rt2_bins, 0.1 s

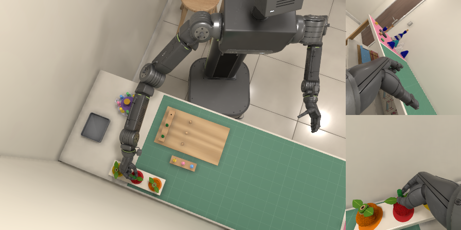R 664 -486 84, 58 47 -67, 66 -75 3, 1, tips 12 30 104, 13 50 105, 5 37 54, -8 36 48, -18 35 44. L 382 333 77, 76 -64 10, -64 -76 8, 81, tips 13 10 103, 18 -89 104, 3 -89 105, -11 -90 102, -24 -88 86. Base. Camera 647 -285 1384, -21 -2 -98, -4 100 -2

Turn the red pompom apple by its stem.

0 128 128 128 128 128 128 255 127 126 129 127 130 129 128 128 128 128 128 128 128 128 128 128 128 128 128 128 128 0 128 128 128 128 128 128 128 128 128 128 128 128 128 128 128 128 128 128
